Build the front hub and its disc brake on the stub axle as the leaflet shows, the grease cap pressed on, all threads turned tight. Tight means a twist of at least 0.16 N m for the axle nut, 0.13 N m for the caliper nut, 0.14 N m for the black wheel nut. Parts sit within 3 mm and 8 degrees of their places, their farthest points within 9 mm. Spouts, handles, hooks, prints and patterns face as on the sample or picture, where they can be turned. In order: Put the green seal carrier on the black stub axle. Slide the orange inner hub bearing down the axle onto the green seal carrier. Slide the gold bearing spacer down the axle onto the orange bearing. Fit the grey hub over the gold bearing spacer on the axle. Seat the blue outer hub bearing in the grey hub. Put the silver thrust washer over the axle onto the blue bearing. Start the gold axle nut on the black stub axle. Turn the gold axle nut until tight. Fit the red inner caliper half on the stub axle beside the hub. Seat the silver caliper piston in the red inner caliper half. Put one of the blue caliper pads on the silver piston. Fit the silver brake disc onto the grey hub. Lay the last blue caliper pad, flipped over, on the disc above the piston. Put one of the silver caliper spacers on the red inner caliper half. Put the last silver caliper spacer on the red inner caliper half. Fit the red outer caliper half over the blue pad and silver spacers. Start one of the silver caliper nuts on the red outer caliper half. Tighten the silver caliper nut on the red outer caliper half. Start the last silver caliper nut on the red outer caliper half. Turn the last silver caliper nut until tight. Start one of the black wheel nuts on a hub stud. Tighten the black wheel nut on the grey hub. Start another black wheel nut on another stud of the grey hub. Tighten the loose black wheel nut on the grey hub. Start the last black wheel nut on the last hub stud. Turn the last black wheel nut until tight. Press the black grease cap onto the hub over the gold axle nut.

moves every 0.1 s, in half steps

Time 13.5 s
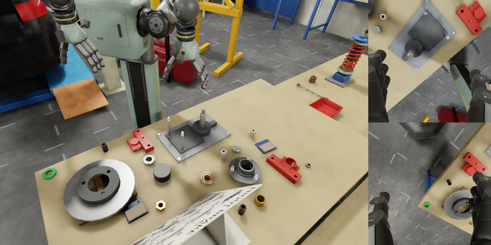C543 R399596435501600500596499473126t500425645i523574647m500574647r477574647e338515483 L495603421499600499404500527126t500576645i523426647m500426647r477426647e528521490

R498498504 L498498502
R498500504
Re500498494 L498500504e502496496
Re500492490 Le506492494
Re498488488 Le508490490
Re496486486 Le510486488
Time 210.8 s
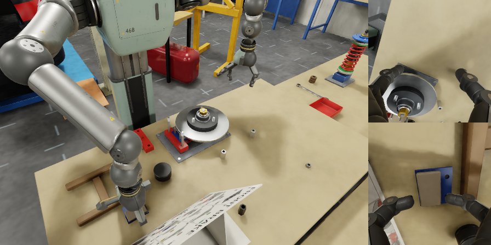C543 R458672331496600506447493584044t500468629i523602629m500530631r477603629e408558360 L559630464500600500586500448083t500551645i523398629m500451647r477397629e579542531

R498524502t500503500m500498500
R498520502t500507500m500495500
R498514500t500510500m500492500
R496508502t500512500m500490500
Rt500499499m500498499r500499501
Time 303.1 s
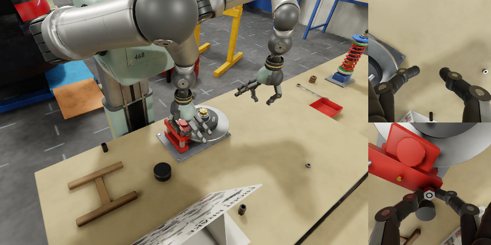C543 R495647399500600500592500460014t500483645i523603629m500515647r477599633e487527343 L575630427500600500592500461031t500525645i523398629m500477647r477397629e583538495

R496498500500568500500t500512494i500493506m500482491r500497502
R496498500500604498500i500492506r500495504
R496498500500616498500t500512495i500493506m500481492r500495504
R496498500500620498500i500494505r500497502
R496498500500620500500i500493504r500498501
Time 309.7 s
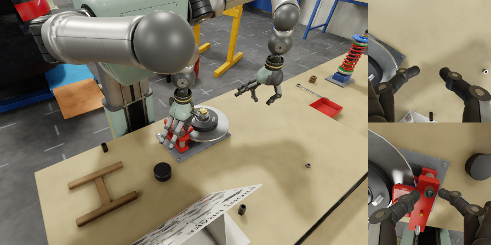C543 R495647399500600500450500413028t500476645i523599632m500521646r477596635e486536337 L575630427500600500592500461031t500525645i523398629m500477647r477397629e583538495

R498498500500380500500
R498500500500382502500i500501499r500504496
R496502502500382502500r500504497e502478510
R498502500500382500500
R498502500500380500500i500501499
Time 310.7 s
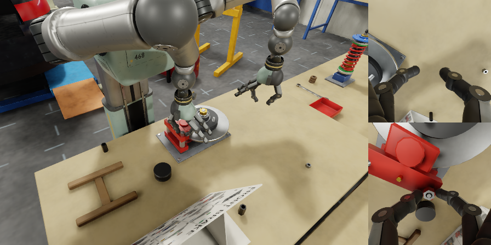C543 R495648399500600500592500460019t500480645i523603629m500516647r477603629e487529342 L575630427500600500592500461031t500525645i523398629m500477647r477397629e583538495

R496498500500500500500t500504500
Rt500504500m500499500
Rt500501499m500496498
R498500500500522500500t500506498i500496504m500488495r500496503
R498500500500570500500t500510496i500494505m500481492r500494505e500508494
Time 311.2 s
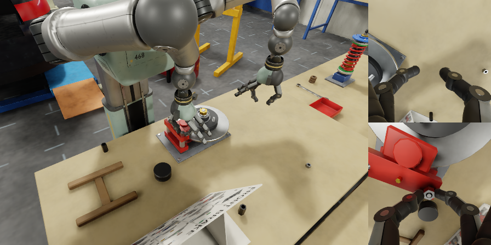C543 R495648399500600500586500449013t500483644i523601630m500513646r477600631e486529342 L575630427500600500592500461031t500525645i523398629m500477647r477397629e583538495

R496498500500606498500t500511496i500494505m500481492r500494505
R496498502500618498500t500512495i500494505r500494505
R496498502500618500500i500494505r500494505
R496498502500620500500i500493505r500493505
R496498502500620498500i500494504m500481492r500493504
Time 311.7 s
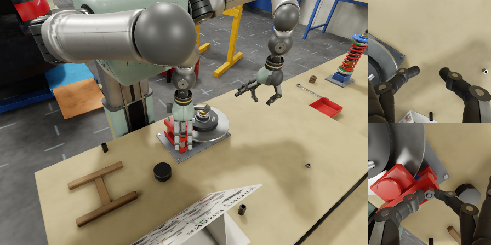C543 R495648399500600500493500400012t500484644i523591638m500513646r477591638e486535339 L575630427500600500592500461031t500525645i523398629m500477647r477397629e583538495

R496498502500620498500r500494504
R496498502500620500500i500495503r500494504e498516492
R496498502500618500500i500495503r500494504
R496498502500620498500i500495503r500497502
R496498502500620498500
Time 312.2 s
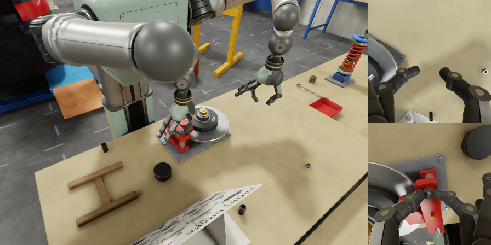C543 R495648399500600500407500463012t500484644i523585642m500513646r477584643e485540336 L575630427500600500592500461031t500525645i523398629m500477647r477397629e583538495

R498498502500620500500
R498498502500620500500i500498501r500501499
R498498502498602498500t500506498i500499500m500489496e502510500
R498498502498568498500t500501500i500501500m500499500r500501500
R498498502500536500500t500499500m500501500r500500501
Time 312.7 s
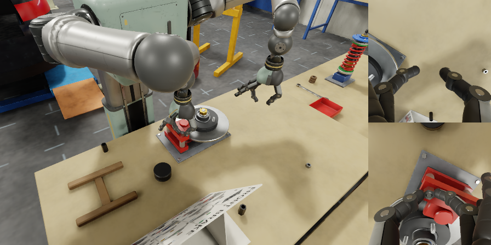C543 R495648399500600500412500547014t500483645i523585643m500514647r477585642e485544335 L575630427500600500592500461031t500525645i523398629m500477647r477397629e583538495

R498498502
R496498500500480500500t500499499m500500499
R496496500500430500500i500499500m500501499r500501500
R496494500500394500500t500496500m500504500r500501499
R496494498500382500500t500493500i500508494m500508500r500504497e498474504
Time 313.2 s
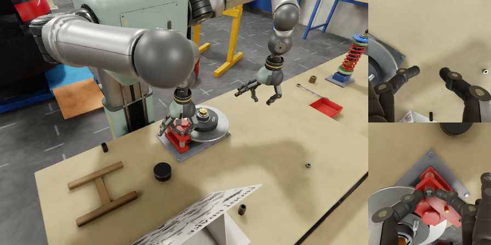C543 R494647399500600500400500495020t500480644i523584643m500517646r477583643e485543335 L575630427500600500592500461031t500525645i523398629m500477647r477397629e583538495

R498494498500380500500t500493500i500513491m500506500r500510493
R498496500500382500500t500497500i500515490r500511493
R498498500500382502500i500511492r500512492
R498500498500382502500t500501500i500507494r500510492e502478512
R498500500500380500500r500505495
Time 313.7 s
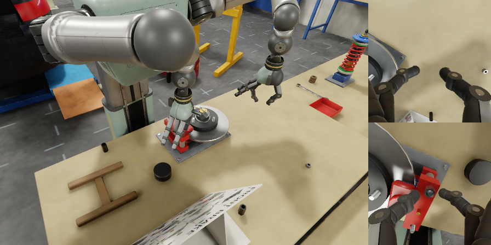C543 R495647399500600500460500408029t500476644i523600631m500522646r477598634e486536337 L575630427500600500592500461031t500525645i523398629m500477647r477397629e583538495

R498498500500380500500r500504496
R498500500500382500500i500504496r500503498
R498502500502382500500i500504496r500502498
R496502500502380502500r500504496e500480512
R498502500500380502500r500504496
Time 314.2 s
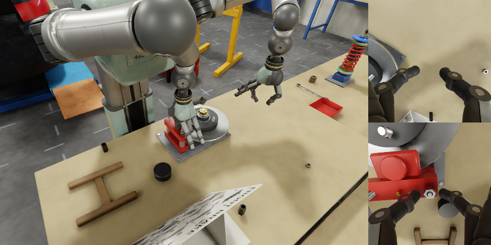C543 R495647399500600500565500424029t500476644i523598633m500522646r477600632e486531340 L575630427500600500592500461031t500525645i523398629m500477647r477397629e583538495

R498502502500398500500t500502500m500497500
R498502500500432500500t500505500m500494500
R496500500500464500500t500508500m500496500
R496498500500486500500t500504500m500495500
R498498500t500504500m500496500
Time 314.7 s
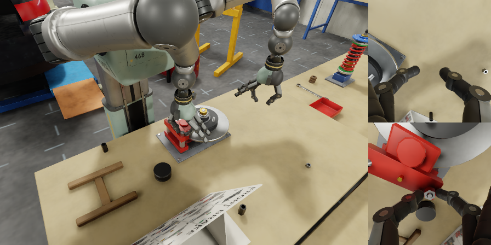C543 R495648399500600500592500461017t500482644i523598633m500517646r477602629e487529343 L575630427500600500592500461031t500525645i523398629m500477647r477397629e583538495

Rt500504500m500496500
Rm500497500
R496500500500524498500t500502499i500504497m500495498r500499501
R496500498500570498500t500506497i500501499m500487495r500496503
R498498498500604500500t500511495i500497502m500481491r500494505
R496498498500618500500i500494505r500494505
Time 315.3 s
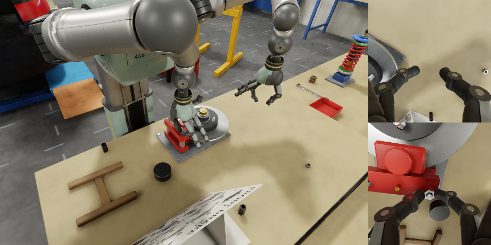C543 R495648399500600500565500424012t500484644i523598633m500513646r477599632e486531341 L575630427500600500592500461031t500525645i523398629m500477647r477397629e583538495

R496498500500620498500t500512496i500494505m500482492r500494505e498516488
R496498500500618498500i500493505r500493505
R496498500500618500500r500493504
R496498500500620500500i500496503r500493504
R496498502500620498500i500495503r500493504
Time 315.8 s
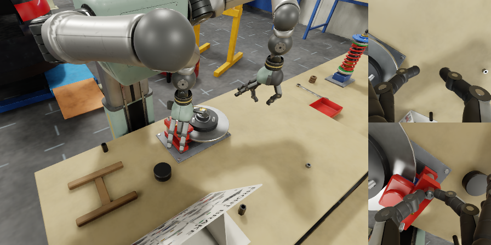C543 R495648399500600500461500408012t500484644i523590639m500513646r477589639e486537337 L575630427500600500592500461031t500525645i523398629m500477647r477397629e583537495

R496498502498620498500
R496498502500620500500i500498501r500495503e498516492
R496498502500620500500t500511495i500498501r500495503
R496498502500620498500i500497501r500495503
R496498502500620498500r500495503
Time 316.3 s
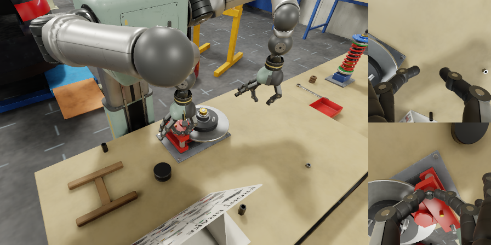C543 R495648399500600500400500495012t500484644i523584642m500513646r477581643e485543335 L575630427500600500592500461031t500525645i523398629m500477647r477397629e583538495

R498498502500604500500t500506498i500499500m500490496r500498501
R498498502500568500500t500501500i500503499m500499500r500502499
R498498502500536500500t500499500m500501500
R498498502500514500500r500503498
R496498502500482500500t500499500m500500499
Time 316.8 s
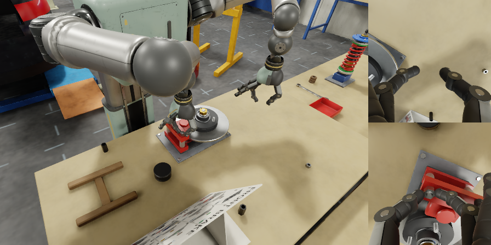C543 R495648399500600500413500550016t500482645i523586642m500516647r477582643e485546334 L575630427500600500592500461031t500525645i523398629m500477647r477397629e583538495

R496496500500436500500m500501500e500480504
R496494498500402500500t500496500m500504500
R498494498500388500500t500493499i500508495m500506500r500509495
R498494500500388500500t500495500i500512491m500505500r500512493
R498498500500388500500i500511492r500512492
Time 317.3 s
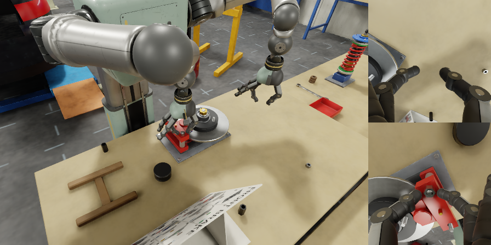C543 R495647399500600500405500469025t500477645i523592638m500520646r477589639e485541335 L575630427500600500592500461031t500525645i523398629m500477647r477397629e583538495

R498500500500388500500i500507494r500510493e502478508
R498502500500390500500i500507494r500508494
R496502500500388500500i500507494
R498502500500388500500i500507494r500504497
R498502500500404500500t500503500i500505496m500497500r500503498
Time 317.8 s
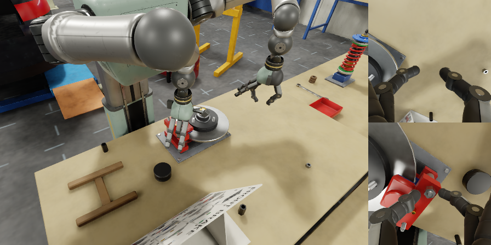C543 R495647399500600500479500402027t500476645i523601631m500521646r477601630e486536338 L575630427500600500592500461031t500525645i523398629m500477647r477397629e583538495

R498502500500434500500t500505500m500496500
R498500500500464500500m500496500e500490504
R496498500500486500500t500505500m500495500
R496498500t500505500m500495500
Rt500505500m500495500
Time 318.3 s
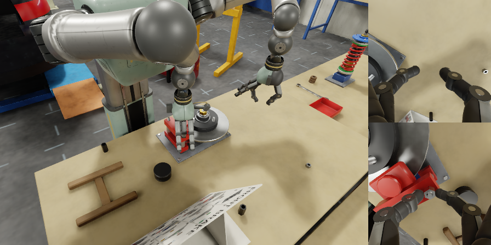C543 R495648399500600500512500401016t500482645i523603629m500516647r477602629e486534339 L575630427500600500592500461031t500525645i523398629m500477647r477397629e583538495

Rt500502499i500499501m500496498
R498500500500520500500t500508496i500497503m500487494r500498502
R496500498500560500500t500515493i500495505m500476488r500495504
R496498500500590500500t500521490i500493506m500469483r500492506
R496498500500600498500i500492506r500493505
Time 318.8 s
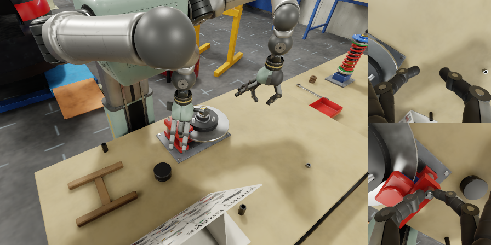C543 R495648399500600500473500404011t500484644i523597634m500513645r477597634e486536338 L575630427500600500592500461031t500525645i523398629m500477647r477397629e583538495

R496498500500592498500t500521490i500493505m500469483r500494505
R496498500500570500500r500493504
R498498500500554500500i500494504m500470483r500493504
R498498500500546498500i500494504r500494504
R496498500500546498500r500493504e500500500
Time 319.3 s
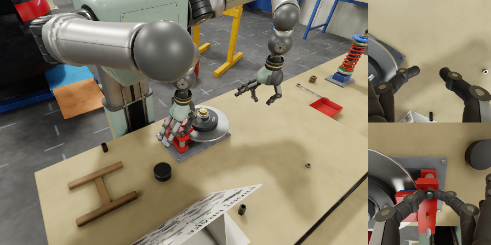C543 R495648399500600500421500439011t500484644i523588641m500513645r477587640e485540336 L575630427500600500592500461031t500525645i523398629m500477647r477397629e583538495

R498498500500546500500
R498498500500548500500
R496496500500548500500r500496502
R496498500500538500500
R496498500500520500500
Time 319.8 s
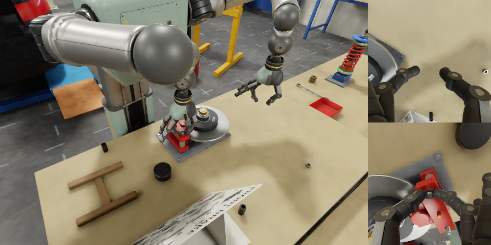C543 R495648399500600500403500475011t500484644i523585642m500514646r477580644e485541335 L575630427500600500592500461031t500525645i523398629m500477647r477397629e583537495

hold
hold
R496500504500510500500
R496500504500518500500
R496500504500522500500
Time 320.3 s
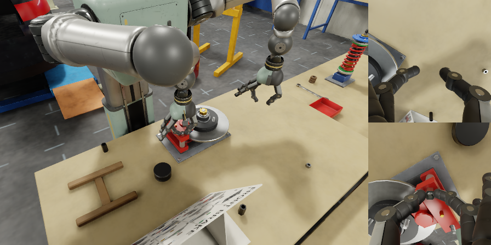C543 R495647398501600500401501485010t500486643i523585642m500513646r477579645e485541335 L575630427500600500592500461031t500525645i523398629m500477647r477397629e583537495

R494502506500522500500
Rt500513494m500473485r500499500
R498506510502504502500t500514493m500472484
hold
hold
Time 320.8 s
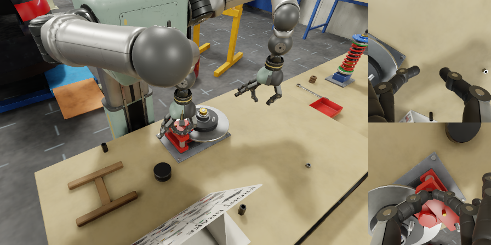C543 R495647398500600499400500495003t500490642i523585642m500511645r477578645e485542335 L575630427500600500592500461031t500525645i523398629m500477647r477397629e583538495

R498504508
R498502504t500508497i500504497m500480490r500506497
R498500502500500500500t500496501i500512492m500497498r500516491
R498500500t500487503i500512491m500510501r500518489
R498500500t500485503i500510493m500512502
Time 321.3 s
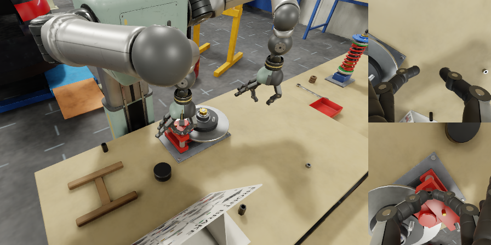C543 R495647398500600499400500495006t500488642i523595636m500512644r477591638e485541335 L575630427500600500592500461031t500525645i523398629m500477647r477397629e583538495

R498500500t500485503m500513502r500511492
Rt500492501i500505496m500506501r500508494
Rt500498501m500501501
R496494500i500504496m500499500
R496490500t500501500i500504496
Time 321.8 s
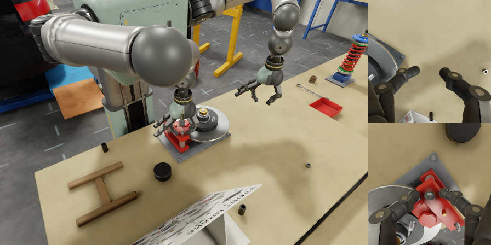C543 R495646398500600499400500495030t500475645i523599632m500522647r477602629e485541334 L575630427500600500592500461031t500525645i523398629m500477647r477397629e583537495

R498488500
R498490502i500503498
R496494500
Ri500504496
Ri500502498
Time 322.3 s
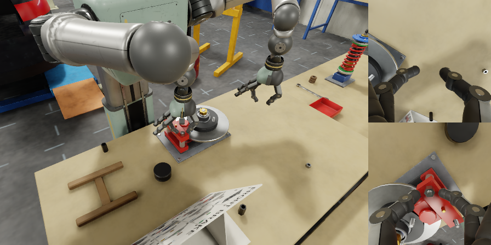C543 R495644398500600499400500495028t500476645i523601630m500522646r477603629e484540334 L575630427500600500592500461031t500525645i523398629m500477647r477397629e583537495

R498498500
R498500502500494500500
R498502506500458500500
R496504508502418500500
R496504506502400500500
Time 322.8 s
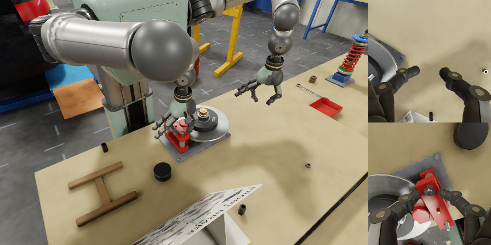C543 R495645399500600500406500465028t500476645i523602629m500522646r477603629e485539335 L575630427500600500592500461031t500525645i523398629m500477647r477397629e583537495

R496502502500398500500e502482510
R498498500500398500500
R498498500500398500500
R498498500500398500500
R496500500500398502500
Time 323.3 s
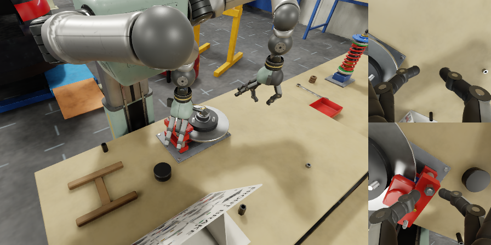C543 R495645399500600500475500403028t500476645i523602629m500522646r477603629e485535337 L575630427500600500592500461031t500525645i523398629m500477647r477397629e583538495

R498500500500398502500e502480512
R498498500500396500500
R498498500500396500500
R496498500500398500500
R496498500502398502500
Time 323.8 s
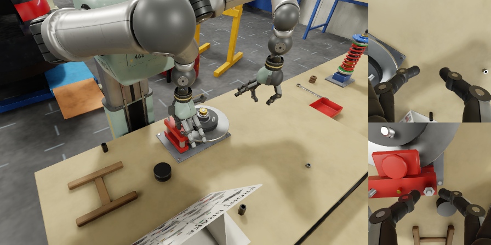C543 R495645399500600499565499424028t500476645i523602629m500522646r477603629e486530340 L575630427500600500592500461031t500525645i523398629m500477647r477397629e583538495

R498500500500404502500
R498506500500440500500
R498510502500478500500t500502500m500499500
R496510500t500505500m500495500
R496506500
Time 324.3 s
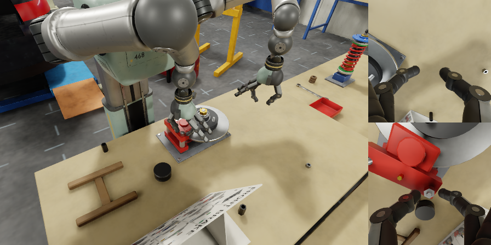C543 R495647399500600500592500462027t500477645i523602629m500521646r477603629e486530341 L575630427500600500592500461031t500525645i523398629m500477647r477397629e583538495

R498502500t500505500m500495500
Rt500505500m500495500
Rt500505500m500495500
Rt500502499m500497499
Rt500506497i500497503m500491496r500498502
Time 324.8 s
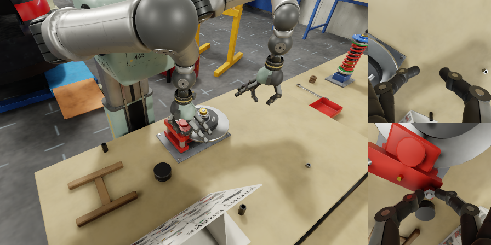C543 R495647399500600500592500461014t500483645i523602629m500515647r477603629e487530342 L575630427500600500592500461031t500525645i523398629m500477647r477397629e583538495

Rt500510496i500494505m500484493r500495504
Rt500512495i500494505m500482492r500493506
R498498498t500512495i500494505r500494505
Ri500494505r500494505e498494500
Ri500493505r500494505
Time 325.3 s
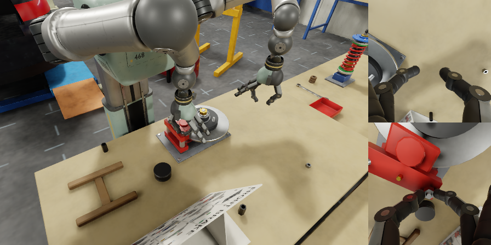C543 R495648399500600500592500461012t500484644i523594637m500513646r477594636e486530342 L575630427500600500592500461031t500525645i523398629m500477647r477397629e583538495

Rr500494504
hold
R498498498500506500500t500518492i500496502m500475487r500497502
R498498498500520498500t500522490i500496503m500470484r500496502
R498498500500530498500i500495503m500470483r500496502
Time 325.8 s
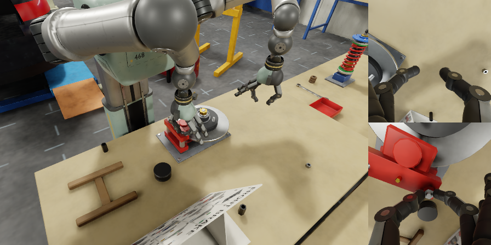C543 R495648399500600500588500453011t500484644i523587641m500512646r477587641e486530341 L575630427500600500592500461031t500525645i523398629m500477647r477397629e583538495

R498498500500534500500t500522489r500497502
R498498498500526500500i500500499r500496502
Ri500499500
Ri500498501r500498501
R496506500500502500500t500516493i500495502m500476487r500498501
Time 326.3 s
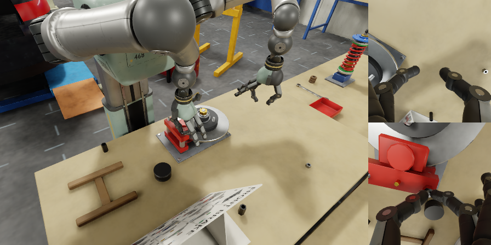C543 R495647399500600500581500441002t500489642i523583643m500509644r477582643e486530340 L575630427500600500592500461031t500525645i523398629m500477647r477397629e583538495

Ri500496502m500476486
Rt500515493i500497501m500474486
R496504500t500513494i500501499m500478488r500501499
R498500500t500503498i500511494m500491495r500510494
R498500498t500492502i500516490m500507501r500517489
Rt500488503i500517489m500514503r500518487
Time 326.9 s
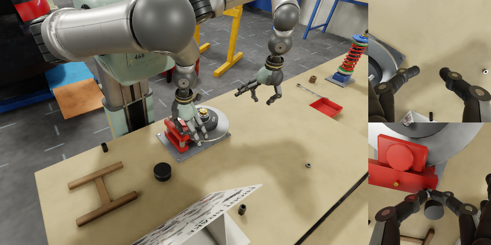C543 R496646398500600500580500440005t500487642i523591638m500510644r477593637e486530340 L575630427500600500592500461031t500525645i523398629m500477647r477397629e583538495

Rt500486503i500514490m500516503r500513490
R496500502t500486503i500508494m500509502
R496498502t500489502i500504496
R496492502t500497500
R496488500t500502500i500501499
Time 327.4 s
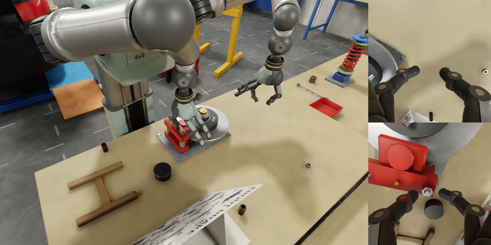C543 R495646398500600500580500440032t500473645i523602629m500522647r477602629e485530340 L575630427500600500592500461031t500525645i523398629m500477647r477397629e583538495

R498488500
R498492500
hold
R496498500
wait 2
R496504502500472500500
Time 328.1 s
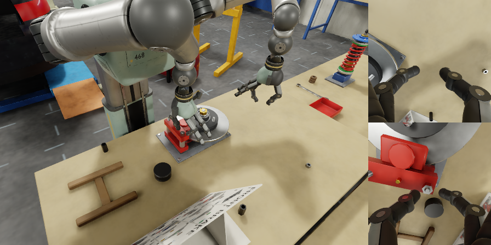C543 R495644398500600500580500440029t500476645i523602629m500522647r477602629e485528340 L575630427500600500592500461031t500525645i523398629m500477647r477397629e583538495

R494508504500450500500
R494510504500464500500
R496510502500486500500t500502500m500498500
R496510500t500506500m500495500
R496508500m500495500
